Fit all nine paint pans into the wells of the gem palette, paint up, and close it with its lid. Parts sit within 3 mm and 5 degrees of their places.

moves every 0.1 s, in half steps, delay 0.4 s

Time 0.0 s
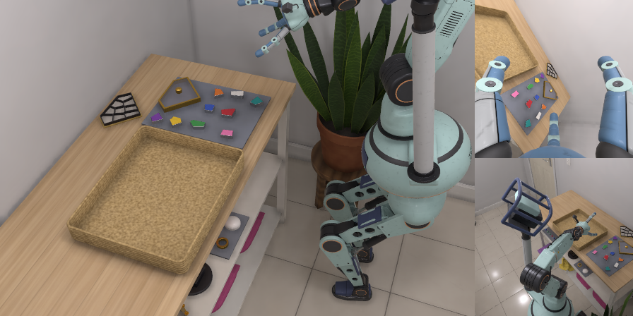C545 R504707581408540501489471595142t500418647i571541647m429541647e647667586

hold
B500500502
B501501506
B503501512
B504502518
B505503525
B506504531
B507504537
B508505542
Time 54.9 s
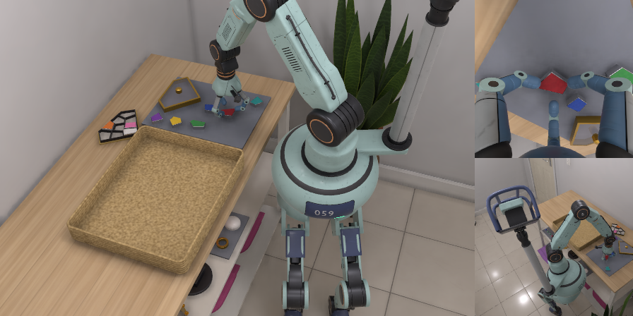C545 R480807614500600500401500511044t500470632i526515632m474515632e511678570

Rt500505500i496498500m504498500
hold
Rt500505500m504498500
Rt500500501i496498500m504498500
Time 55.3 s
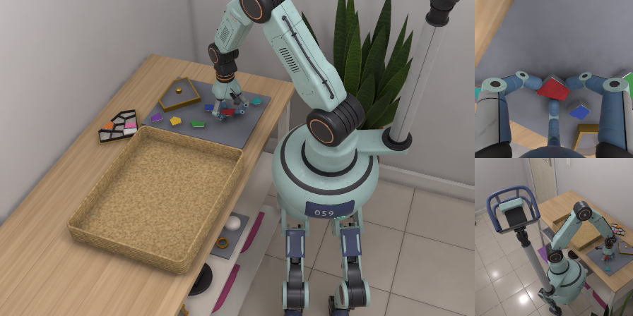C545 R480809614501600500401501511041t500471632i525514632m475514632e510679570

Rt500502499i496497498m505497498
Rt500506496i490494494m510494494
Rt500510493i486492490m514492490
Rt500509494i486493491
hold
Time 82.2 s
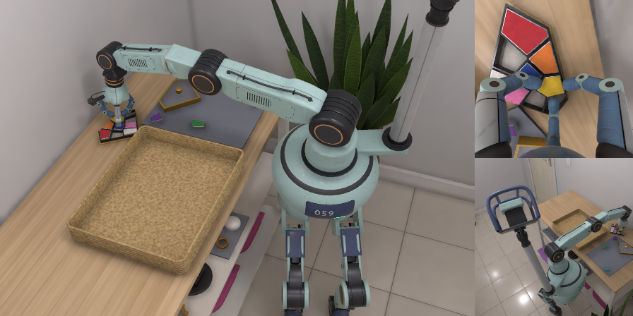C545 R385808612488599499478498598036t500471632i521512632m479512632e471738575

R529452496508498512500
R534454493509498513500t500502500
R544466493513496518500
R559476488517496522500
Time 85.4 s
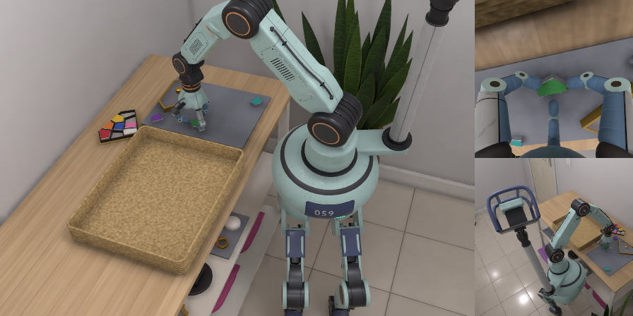C545 R453808601500600500457500590040t500472632i525514632m476514632e498684561

Rt500504500
Rt500505500i496497500m504498500
Rt500501500i496497500m501500500
Rt500503498i495497497m505497497
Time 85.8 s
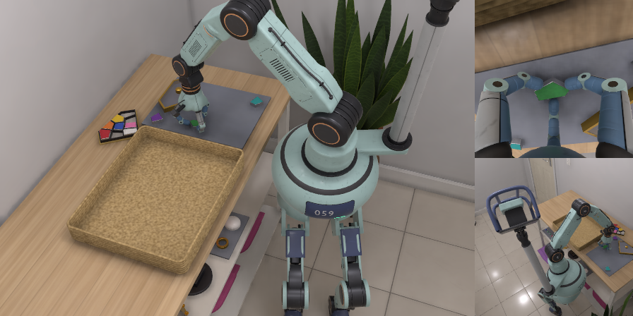C545 R452809601500600500457500590037t500474633i523514633m477513633e498684561

Rt500507495i490495493m511493493
Rt500508495i488494492m513492492
Ri489495493m513492492
Rm514492491
Rt500508495
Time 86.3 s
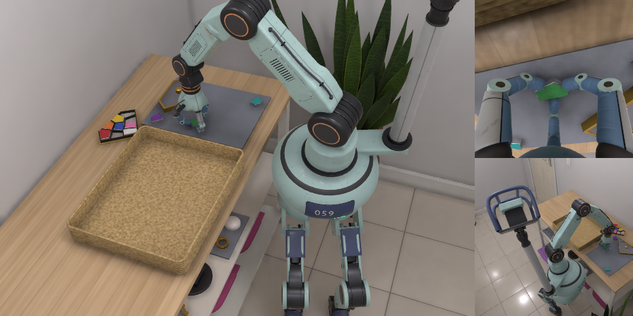C545 R452809601500600500457500590030t500477633i520511633m479512633e498684561

hold
R500498500i488496493m515491490
R500486500t500509495
R497470500
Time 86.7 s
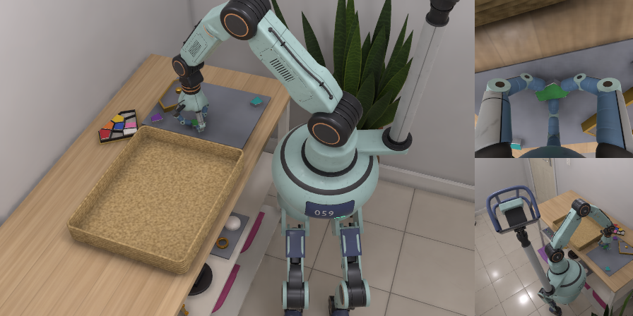C545 R452809601500600500457500590030t500477632i519510632m479512633e498684561

R486450505505496509500
R470438508512492519500
R444448515522484534500
R421468523530478546500
R408486529529476538500
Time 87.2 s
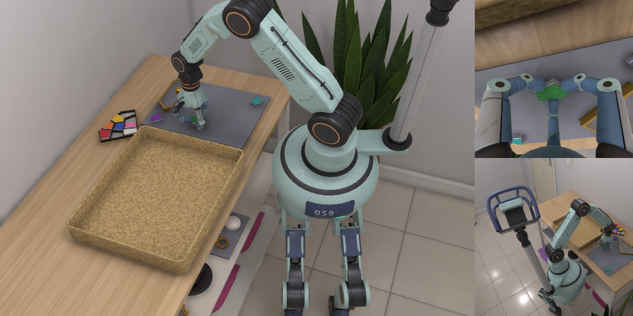C545 R451803601497600502456497590029t500477632i519510631m479512633e501681559

R399494534525476528500
R392500535517474517500
R391502534512474505500
R388502533506474489500t500509494i488497494
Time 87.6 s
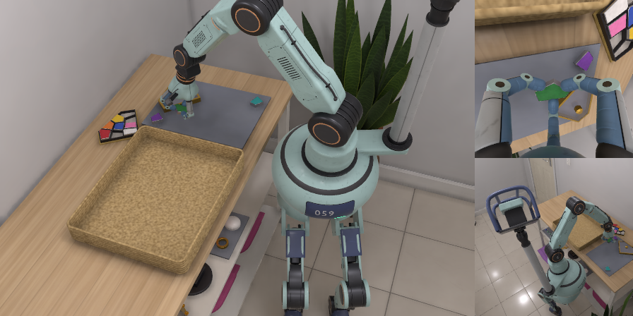C545 R435795606470594517448469580029t500477632i518509631m479511633e504678555

R392500532500476476500
R415500528497482470500
R439500522495486470500
R449500518493488471500
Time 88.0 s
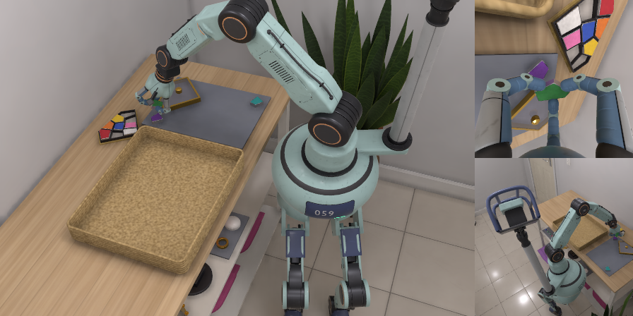C545 R411795613464591519435461565029t500477632i518510631m479511633e493689560

R452502516496490474500
R461510513497492481500
R474512507498494489500
Ri488498494m516490489
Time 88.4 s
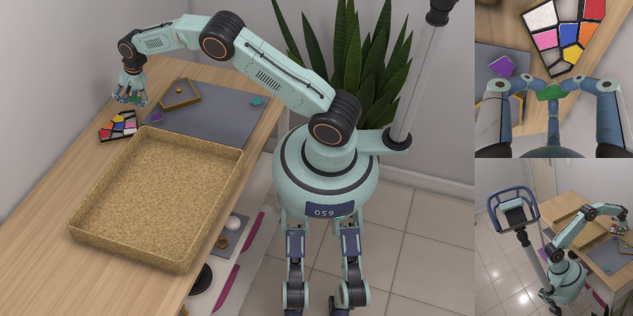C545 R397795618484598512421480558029t500478632i518510632m478512633e479710569

hold
hold
R499500501
hold
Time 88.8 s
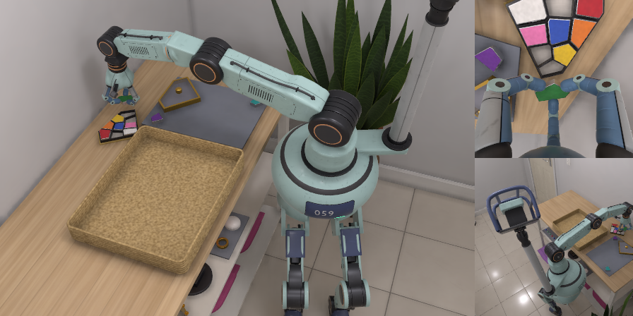C545 R391797620494599510417489554029t500478632i518510632m478511633e473730575

hold
R500512497500498500500
R499526493500494503500
R498536489500490503500
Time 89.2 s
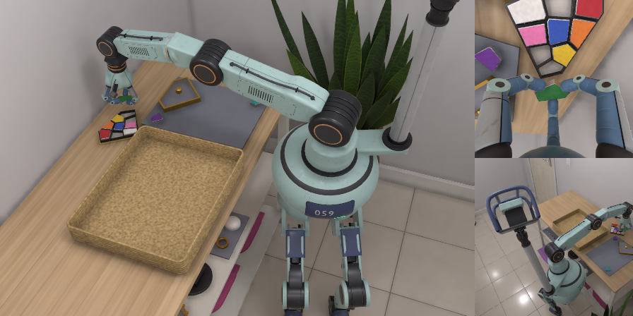C545 R391797620493599510417489554029t500478632i517510632m478511632e473730575

R498538486500488503500
R499532490499490501500
R500520494499496501500
R501514499t500508495i490498494m516491489
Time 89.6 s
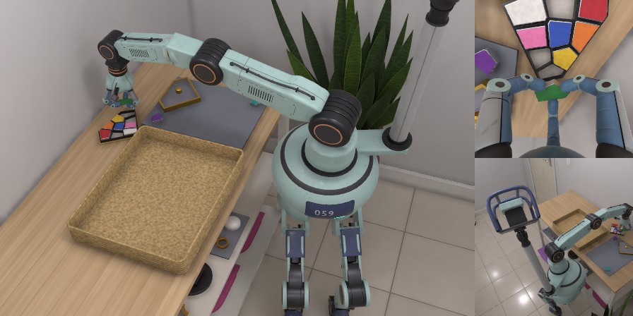C545 R391801619492599510415488551029t500478632i517510632m478511632e473728574

R501510499
hold
R500502497
R501502499
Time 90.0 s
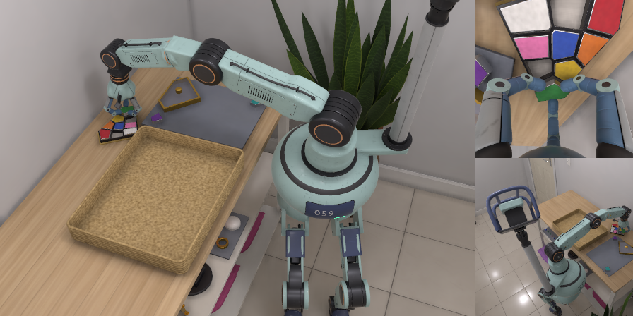C545 R391807617491599508413488547029t500478632i517510632m478511632e473728573

R501502499497500500500
R500504500493500498500
R500504503489500497500
R498506504487500498500t500506496i493499496m515492490
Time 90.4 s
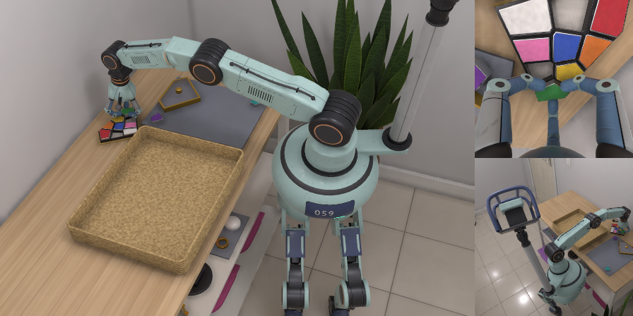C545 R391808617490599508413488547029t500478632i517510632m478511632e473727573

R499506501490500498500t500505497i495501497m513493492
R500502500
R500500500497500500500m514492491
Rm515492490
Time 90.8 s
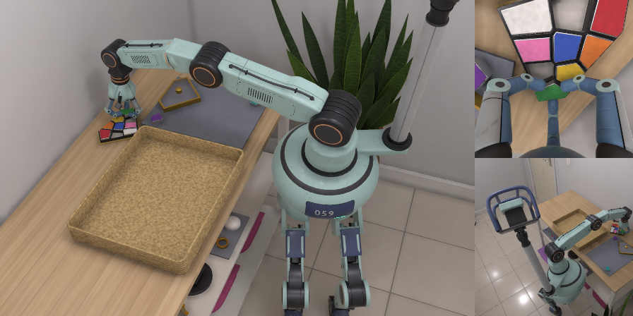C545 R391808617492600501413492548029t500478632i517510632m478511632e472734576

hold
Rt500504498i495500498m511494493
R500500500t500501499i498500499m504498498
Rt500499500i501501500m499500500
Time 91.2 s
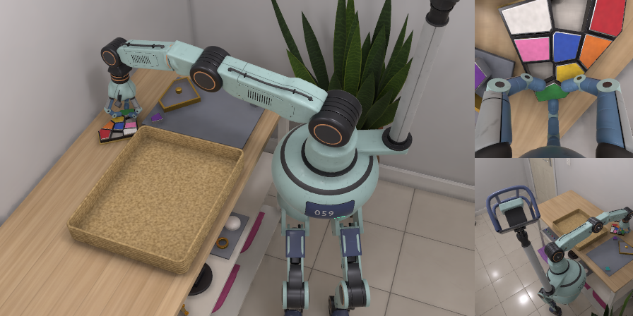C545 R391809617493600499413494548029t500477632i518511632m478511632e472737577

Rt500497500i503502500m497502500
Rt500496500i503502500
Rt500497500
Ri503501500m500501500
Ri502501501m501500500
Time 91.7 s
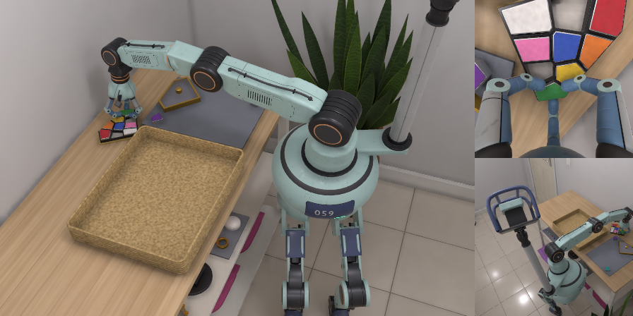C545 R391809617493600499413494548031t500476632i519511632m477512632e472737578

R500498500t500497500i505502501m498501500
R500486500m498501500
R501470501
R515450502504504504500
R531436502507508510500
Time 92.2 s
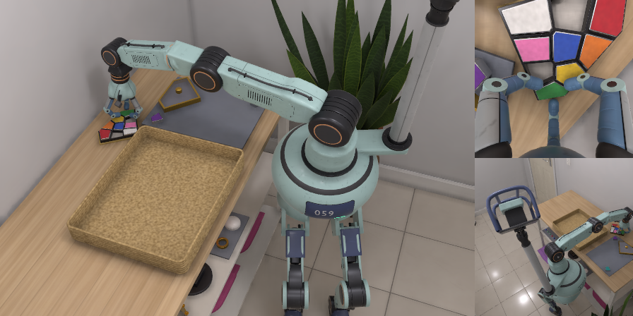C545 R391809617493600499412494548038t500473632i523513632m476513632e472737578

R552446501509512516500
R566472502512514519500
R576488504513516521500
R590494505513520523500
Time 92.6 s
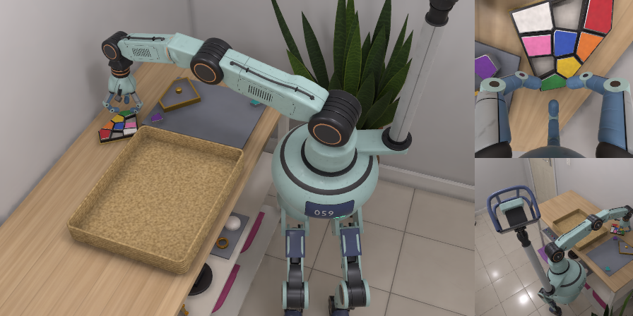C545 R394799617489599501414490550043t500471632i526515633m474514632e476721575

R607500506513526526500
R619502507512528522500
R620502508506526516500
R618502509500526508500
